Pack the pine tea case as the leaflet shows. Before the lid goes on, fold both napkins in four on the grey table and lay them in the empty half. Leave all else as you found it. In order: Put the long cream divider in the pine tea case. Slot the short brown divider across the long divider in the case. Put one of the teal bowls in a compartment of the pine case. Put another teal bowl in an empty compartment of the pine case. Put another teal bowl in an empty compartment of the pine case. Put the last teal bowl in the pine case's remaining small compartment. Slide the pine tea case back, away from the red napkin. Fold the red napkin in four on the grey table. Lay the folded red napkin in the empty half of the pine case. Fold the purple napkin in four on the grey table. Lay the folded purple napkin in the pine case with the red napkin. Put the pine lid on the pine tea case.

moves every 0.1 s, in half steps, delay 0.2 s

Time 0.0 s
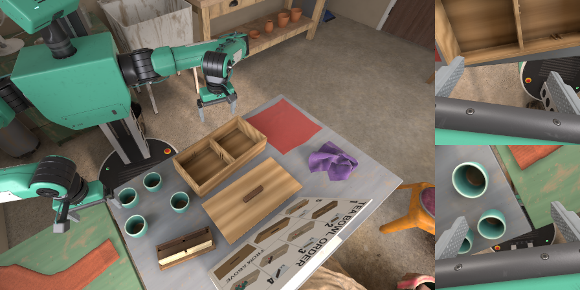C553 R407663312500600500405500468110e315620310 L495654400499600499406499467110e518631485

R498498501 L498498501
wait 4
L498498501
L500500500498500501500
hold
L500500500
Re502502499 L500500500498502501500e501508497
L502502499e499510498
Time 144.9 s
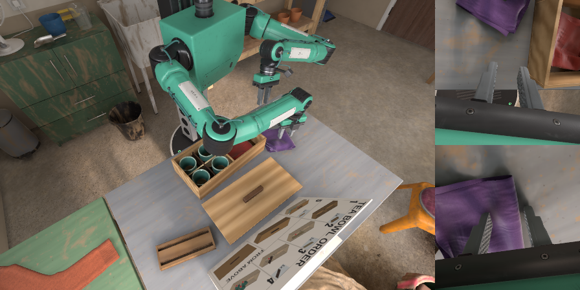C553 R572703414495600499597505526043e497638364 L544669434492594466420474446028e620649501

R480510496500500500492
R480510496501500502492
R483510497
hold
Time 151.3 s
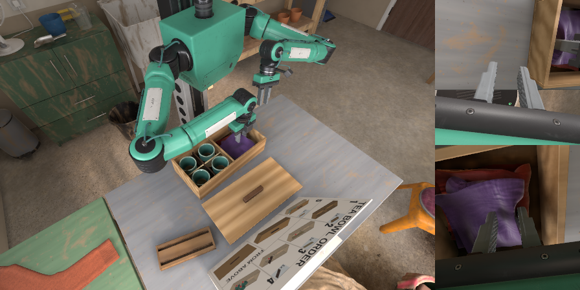C553 R521691403501600501577499564034e444637349 L544670433492594467420474446028e620649501

R493434499e499464498
R488448495e491470500
R491472496
hold
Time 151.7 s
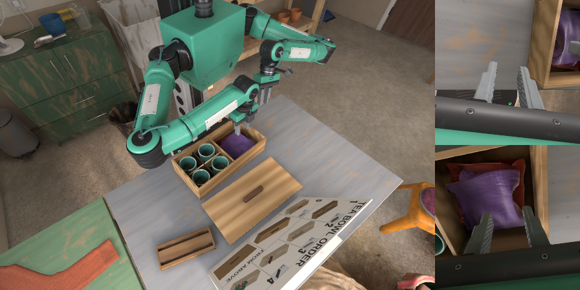C553 R520677402500600500577500564040e445630349 L544670433492594467420474446028e620649501

hold
hold
R499506503500456500494
R499512503500414500488
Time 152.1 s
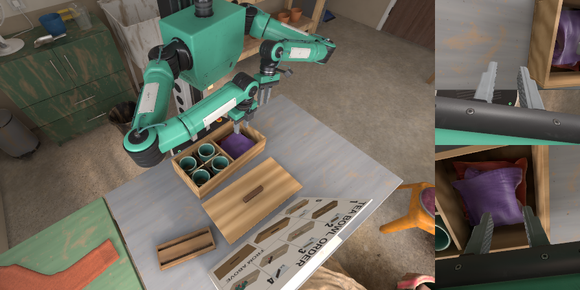C553 R520675402500600500577500564040e444628349 L544670433492594467420474446028e620648502

R501514502500396500500
R501512502500394500494
R499514503500392500500e500508500
R499514503499394498494e501506502
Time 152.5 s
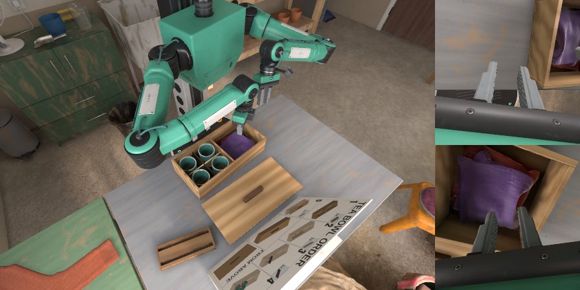C553 R520678402500600500529500596022e444630349 L544670433492594467420474446028e620648502

R501512502499394498500e500508500
R502518504500402500500e499508498
R502542504500436500500
R502566504500474500500
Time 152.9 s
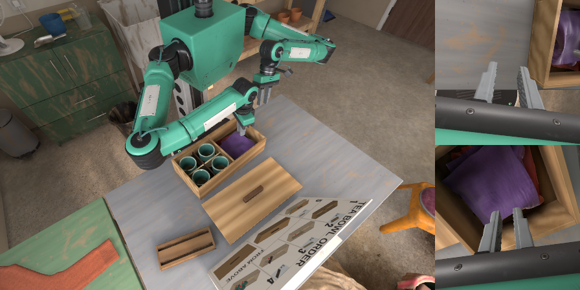C553 R520681402500600500454500589016e444632349 L544670433492594466420474446028e620649501

R499576503
R499564503500500500523
R498540501500498500500
R497514499499494498536
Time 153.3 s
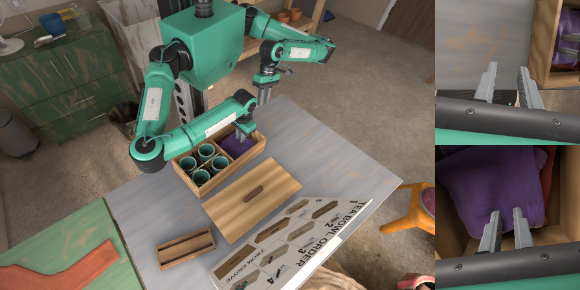C553 R520694402500600500437499578016e444638349 L544670433492594467420474446028e620649501

R496502497499494498500
R495496498500494500500
R496474500
R498446501
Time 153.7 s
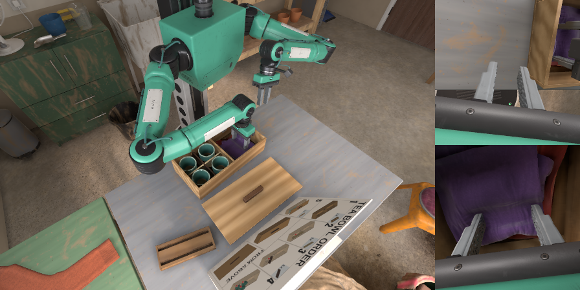C553 R520698402500600500435500576061e443640350 L544670433492594466420474446028e620649501

R499422503
R499410503
R499418503e508456498
R499436503
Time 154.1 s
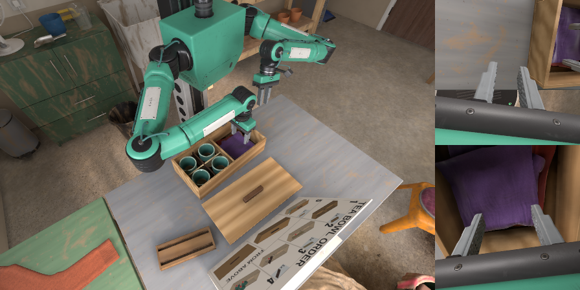C553 R519686401500600501434500575061e443636349 L544670433492594467420474446028e620649501

R499464503
hold
hold
hold
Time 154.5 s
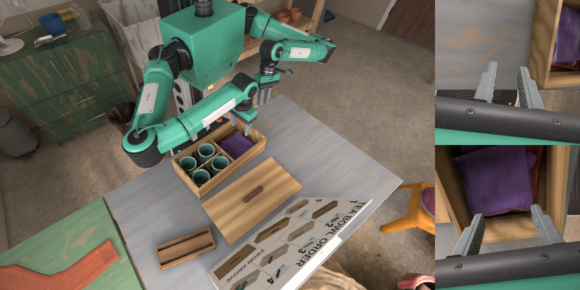C553 R519675401500600501434499575061e443629349 L544670433492594466420474446028e620648502

R489474492 L513498518
R476450483500502500500 L527498531
R462450472 L534498537
R455466469498504501500 L530498534
R469482478 L518498522
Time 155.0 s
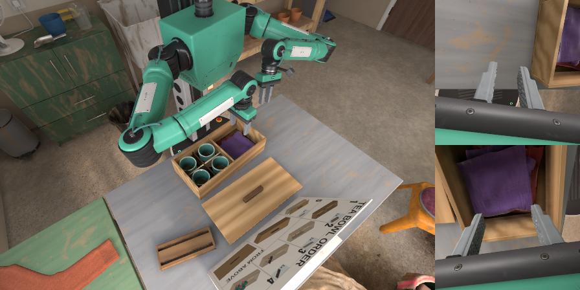C553 R517670399500600501434499575061e440627349 L547670436492594466420474446028e622649506

hold
R500500500500500500500 L501500502
R500500500
hold
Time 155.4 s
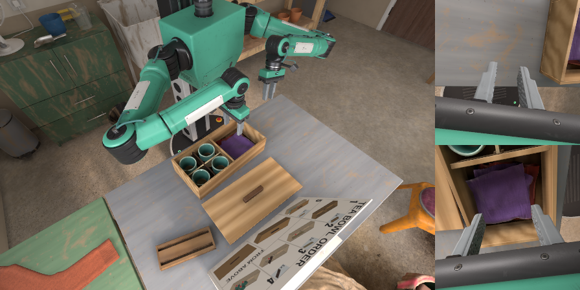C553 R511666395500600500435500576061e431625349 L550669441492594466420474446028e624649513

R499498498500500500496
R509504473
R517510445500502500500
R523516421500504500500
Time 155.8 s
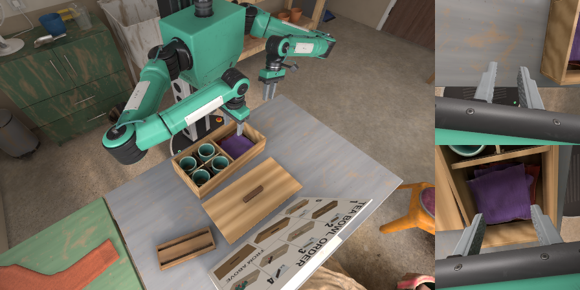C553 R511666394500600500435500576057e431625349 L551669441492594466420474446028e624649513

R527516411500504500495
R530516407e499504498
R529516405497502499497
R529516405497504499500
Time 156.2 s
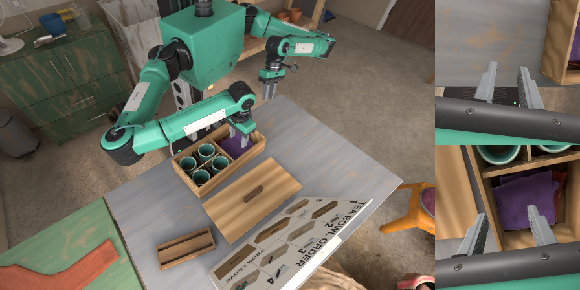C553 R516669379500600501437499578052e429628350 L551669441492594466420474446028e624649513

R529516405499504498497
R531518404
R530516407497502499500
R526514418
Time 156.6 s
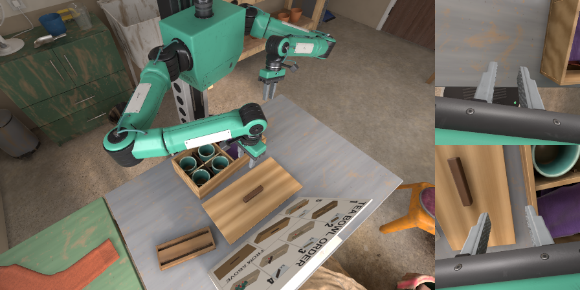C553 R522673359500600501439499579046e430629350 L551669441492594466420474446028e624649513

R521512434497502499500
R513506462
hold
hold
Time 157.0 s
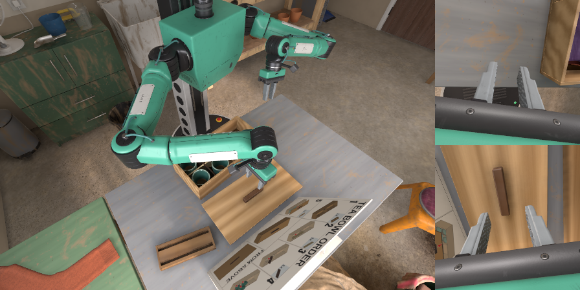C553 R528677341500600500440500580046e435630349 L551669441492594467420474446028e624649512

R500496504500500500500
R501498502
R501498502
hold
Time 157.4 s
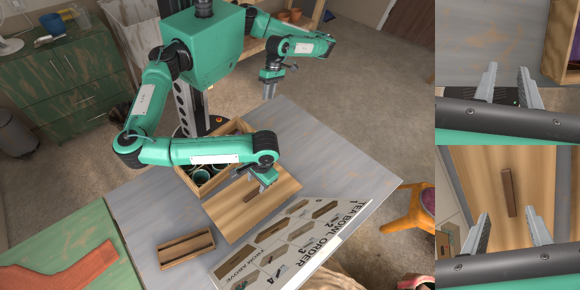C553 R528677339500600500440500580046e436630349 L550669441492594466420474446028e624649512

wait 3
R500496504
hold
hold
R501498502
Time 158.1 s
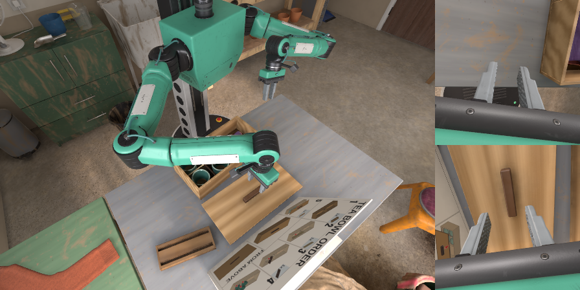C553 R528677339500600500440500580046e436630349 L551669441492594467420474446028e624649513

R501512502500500500496
R499534503500502500500
R497554504500502500497
R498562505500504500500e498516501
R498560505
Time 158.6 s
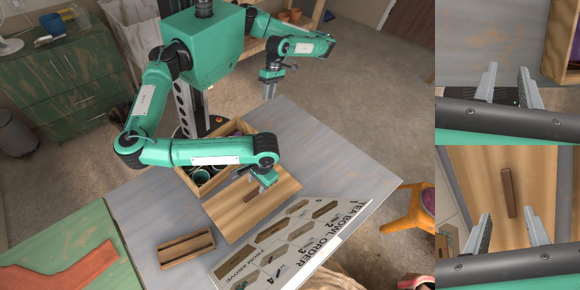C553 R528681339500600500440500580042e436632349 L551669441492594466420474446028e624649513

R499548503
R499542503
R499540503
R501528502
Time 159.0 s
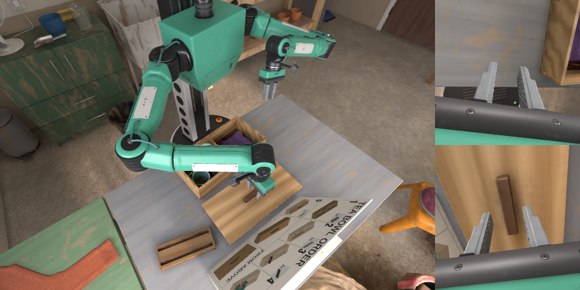C553 R528693340500600500442500581040e435635349 L551669441492594466420474446028e624649512

R501512502
hold
hold
R499496503499500498480
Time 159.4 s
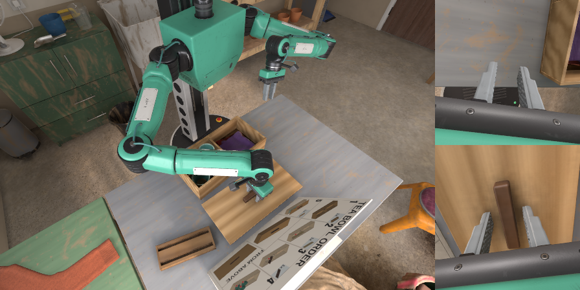C553 R528699340500600500442499581040e436638349 L551669441492594467420474446028e624649512

hold
hold
hold
R501498502498500501480
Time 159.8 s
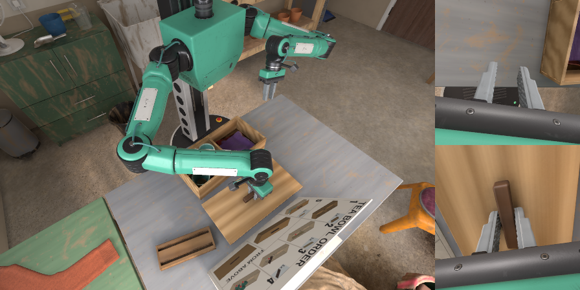C553 R528699340501600500442500581020e435638350 L550669441492594466420474446028e624649512

hold
R501498502500500500500
hold
hold
hold
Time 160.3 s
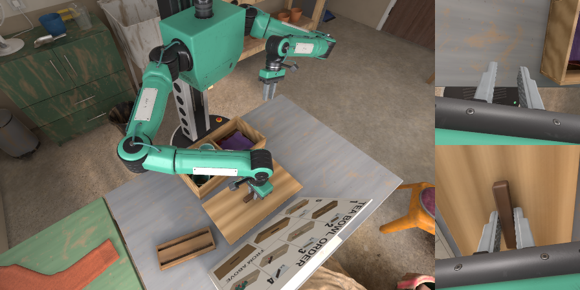C553 R528699340500600500442500581018e435638350 L550669441492594466420474446028e624649512

R499470503
R499438503
R499410503
R496398506
R487398515
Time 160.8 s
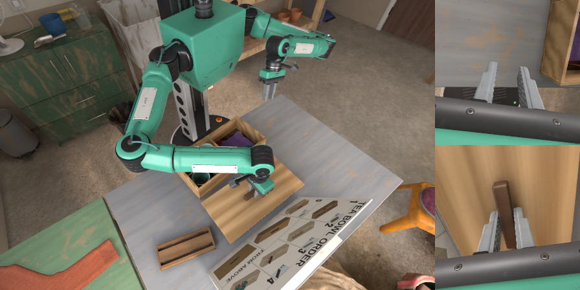C553 R528692340500600500442500581018e435636349 L551670441492594467420474446028e624649512

R477412529498498501500
R457446553500496500500
R442478571500496500500
R433496580500494500500e441494511
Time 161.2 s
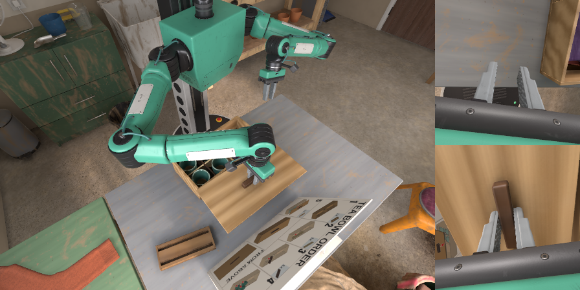C553 R525673344500600499441501581018e433629349 L551669441492594467420474446028e624649512

R431500581501494502500
R434502582501494502500
R434502582
R442500571500496500500
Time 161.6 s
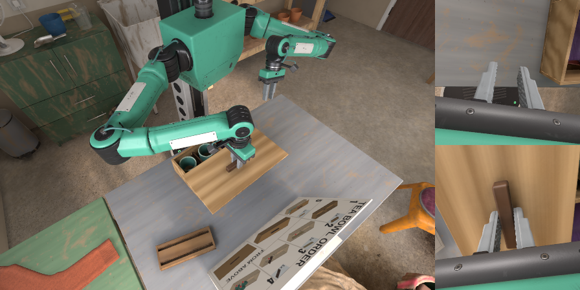C553 R511672360500600500438500579018e420628351 L550669441492594467420474446028e624649512

R452500557
R472500534
hold
hold
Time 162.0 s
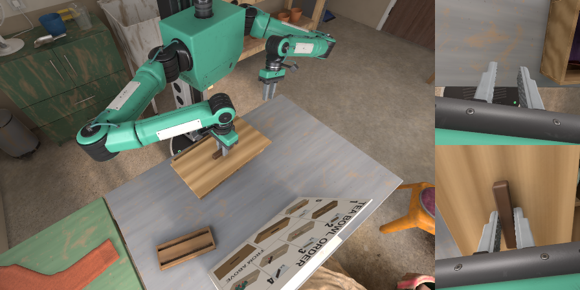C553 R499673373501600499436501577018e409628355 L550669441492594467420474446028e624649513

hold
R500496504500498500500
hold
R499498512
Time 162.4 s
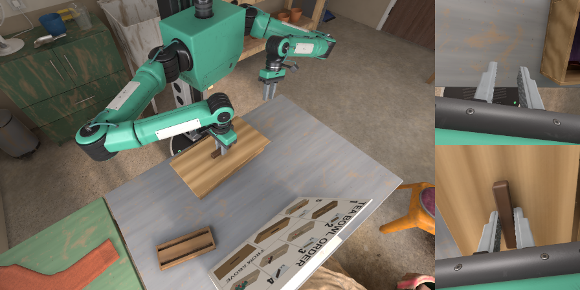C553 R499673373500600500436500577018e408628355 L551669441492594467420474446028e624649513

R497500526496500500500
R496502538490500498500
R496502542490500498500
R496506533
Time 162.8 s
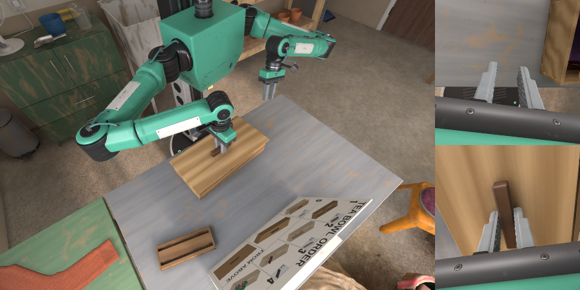C553 R499673376500600498436502577018e409628355 L550669441492594467420474446028e624649512

R498514519498498501500
R500514509
R499506512
R500498513
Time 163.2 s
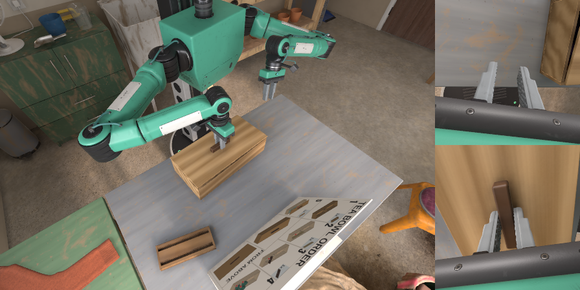C553 R498675381501600494435505576018e410629355 L550669441492594466420474446028e624649512

R501498515
R501502511503500501500e505494497
R501508506507500501500
R501510502507500501500
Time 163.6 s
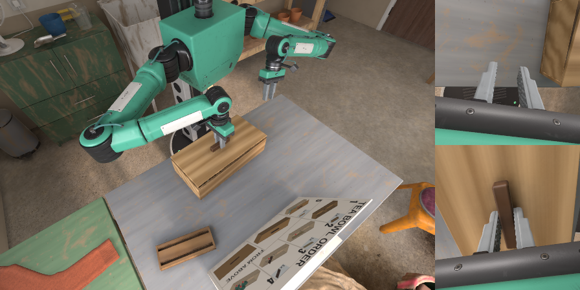C553 R498677383501600494435505576018e411630354 L550669441492594467420474446028e624649512

R501512502507500501500
R501508502
R501504502
hold
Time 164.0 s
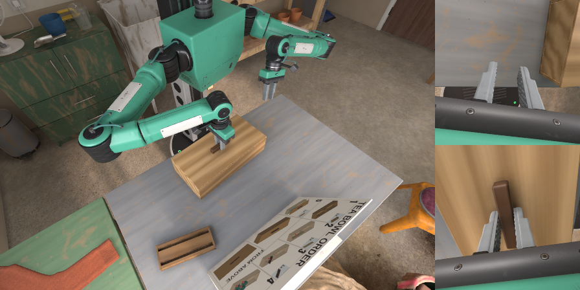C553 R498679383500600500435500576018e410630355 L550669441492594466420474446028e624649512

hold
R501504502500500500510
R501502502500500500527
hold
R499490503500500500505
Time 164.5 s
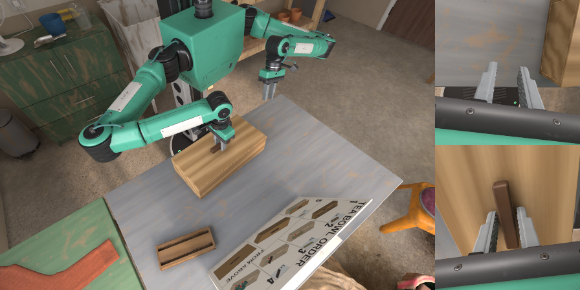C553 R498680383500600500435500576036e410630355 L550670441492594467420474446028e624649512

R499470503
R498446501500500500508
R498426501
R499412503500500500508
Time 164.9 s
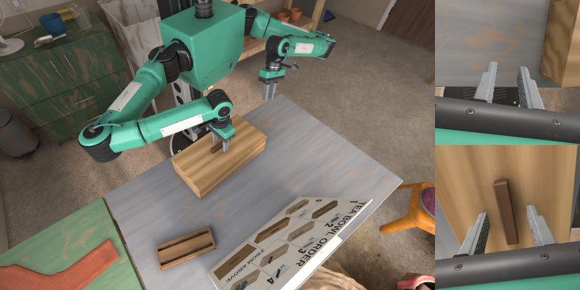C553 R498676383500600500435500576057e410629354 L551669441492594467420474446028e624649512

R499408503
R499408503500500500504
R501422502e518472496
R499440503e517472498
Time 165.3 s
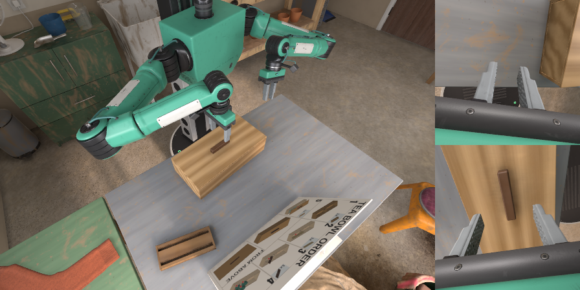C553 R498658383500600501435500576070e412624354 L551669441492594467420474446028e624649512

R499466503
R499488503
hold
R501498502498500501500
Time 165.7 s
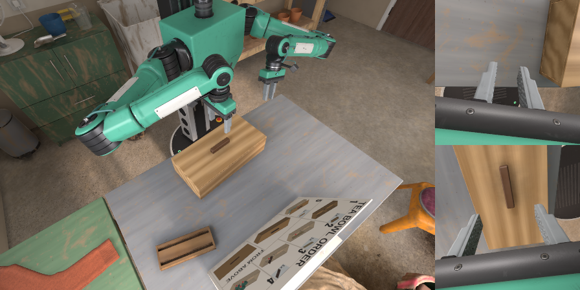C553 R498648383500600501435500576070e414619354 L550669441492594466420474446028e624649513

hold
hold
hold
hold
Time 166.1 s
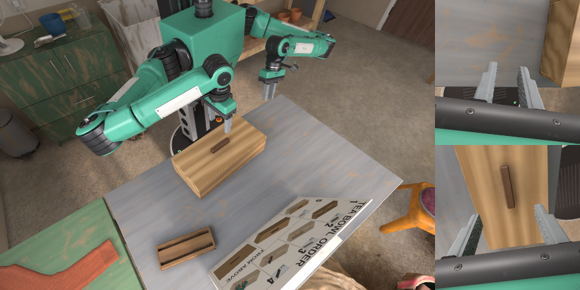C553 R498648383500600500435500576070e415619353 L550669441492594467420474446028e624649513

R499500503
hold
hold
hold
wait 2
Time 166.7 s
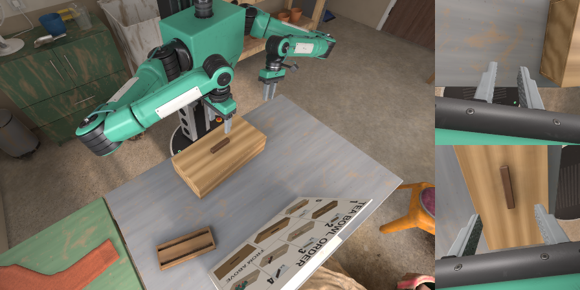C553 R498648383500600500435500576070e414619353 L551669441492594467420474446028e624649513

hold
hold
hold
hold
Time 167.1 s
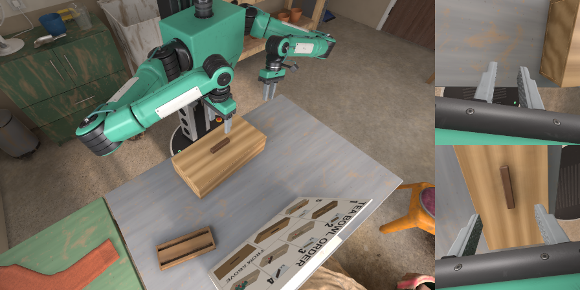C553 R498648383500600500435500576070e414619353 L551669441492594467420474446028e624649513

hold
hold
hold
hold
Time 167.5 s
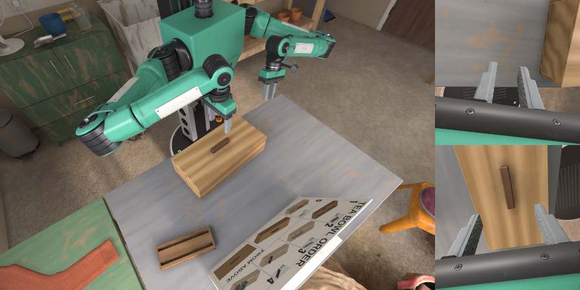C553 R498648383500600500435500576070e414619353 L551669441492594467420474446028e624649513

done
